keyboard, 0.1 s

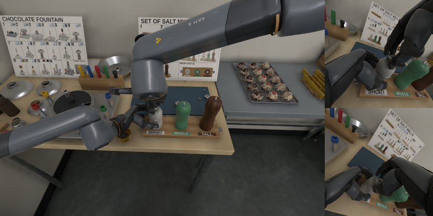R -30 403 362, 0 100 0, 16 0 99, 30, tips 16 24 123, 26 70 125, 6 70 125, -13 40 64. L -34 470 362, 86 50 13, 18 -4 -98, 55, tips 17 -11 124, 27 -82 125, 6 -83 125, -13 -40 67. Base. Head 0 49. Camera 1394, 0 75 66, 100 0 0

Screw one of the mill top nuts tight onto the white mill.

R> s1 q10
